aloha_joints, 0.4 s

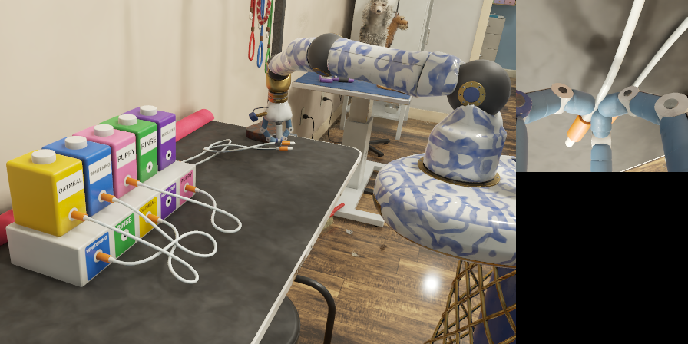R joints 37 85 -58 49 59 64 10, 377 -558 38, -7 -12 -99, 3 -99 12, 2, tips 0 -15 133, 6 2 134, -4 2 135. Torso joints 584. Base. Camera 529 910 582, -6 -91 -40, -100 4 7
[0.646, 1.489, -1.021, 0.859, 1.028, 1.115, 0.182, 0.01, 0.000, -0.015, 0.133, 0.006, 0.002, 0.134, -0.004, 0.002, 0.135, 0.584, 0.000, 0.000, 0.000]

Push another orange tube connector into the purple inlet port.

[0.624, 1.418, -1.049, 0.910, 1.025, 1.158, 0.039, 0.06, 0.000, 0.000, 0.123, -0.015, -0.009, 0.114, 0.018, -0.010, 0.113, 0.585, 0.000, 0.000, 0.000]
